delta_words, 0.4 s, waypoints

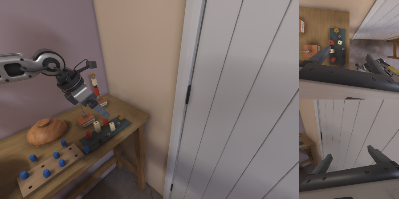R 462 86 44, 3 18 98, 90 -43 5, 110. L -186 279 400, 35 89 29, 64 0 -77, 110. Base. Head 22 31. Camera 468, 0 52 85, 100 0 0

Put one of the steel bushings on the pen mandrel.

R right 2 down 2 away 2 tipaway 0 L right 2 down 1 away 2 tipaway 0 B543498444
